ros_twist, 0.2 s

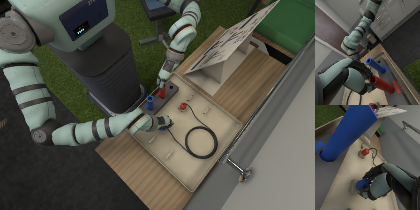R 573 -75 774, 13 -7 -99, 46 89 0, 22, tips 13 22 104, 21 57 106, 5 56 105. L 469 42 890, 2 -6 -100, -26 96 -6, 19, tips 13 -24 104, 20 -55 105, 6 -55 105. Base. Camera 669 -209 1469, -25 26 -93, 74 67 -1

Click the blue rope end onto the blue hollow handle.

right_twist: {linear: {x: -0.021, y: 0.007, z: 0.138}, angular: {x: 0.00, y: 0.00, z: 0.00}}
right_gripper: {position: 0.007}
right_thumb: {thumb_x: 0.000, thumb_y: 0.000, thumb_z: 0.000}
right_index: {index_x: 0.000, index_y: 0.000, index_z: 0.000}
right_middle: {middle_x: 0.000, middle_y: 0.000, middle_z: 0.000}
left_twist: {linear: {x: 0.039, y: 0.004, z: 0.061}, angular: {x: 0.07, y: -0.06, z: 0.13}}
left_gripper: {position: 0.034}
left_thumb: {thumb_x: -0.001, thumb_y: 0.049, thumb_z: 0.000}
left_index: {index_x: 0.000, index_y: -0.046, index_z: 0.000}
left_middle: {middle_x: 0.000, middle_y: -0.048, middle_z: 0.000}
cmd_vel: {linear: {x: 0.000, y: 0.000}, angular: {z: 0.00}}
